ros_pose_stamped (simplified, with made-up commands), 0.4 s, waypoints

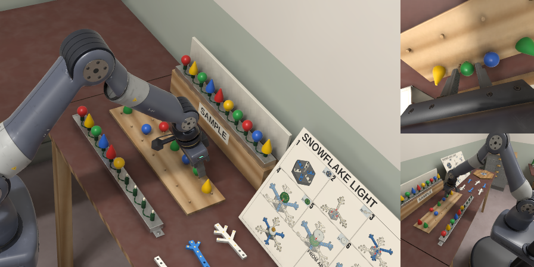R 623 92 839, 31 5 -95, -16 99 0, 36. Camera 72 -1093 2113, 31 68 -66, 94 -32 11
pose: {position: {x: 0.6227, y: 0.0920, z: 0.8388}, orientation: {x: -0.079, y: 0.984, z: 0.014, w: 0.161}}
gripper: {position: 0.0361}

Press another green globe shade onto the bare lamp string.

pose: {position: {x: 0.6223, y: 0.0924, z: 0.8388}, orientation: {x: -0.079, y: 0.984, z: 0.014, w: 0.161}}
gripper: {position: 0.0001}
